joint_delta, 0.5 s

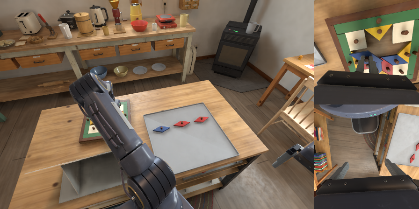R joints -45 24 -4 87 -13 83 45, 377 3 398, 0 0 -100, 0 100 0, 110. L joints 107 44 30 69 -27 53 -18, 55 739 76, 0 0 -100, -84 55 0, 12. Torso joints 586. Base. Head 62 46. Camera 9 72 801, 33 61 -72, 88 -47 0

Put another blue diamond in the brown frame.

L496511494499497490503496 B500500500
